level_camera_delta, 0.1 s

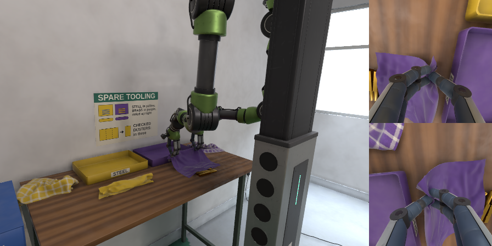R 87 423 1284, 0 100 0, 67 0 -75, 0, tips 0 -5 146, 12 6 147, -12 7 147. L -50 424 1160, 0 100 0, -67 0 75, 0, tips 0 5 146, 12 -8 147, -12 -7 147. Base. Camera 1344, 1 21 98, 100 -4 0

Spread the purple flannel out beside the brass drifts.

R495478505500500500501t500527483i500478488m500478488 L495478505500500500501t500474484i500520489m500521489 B500500500
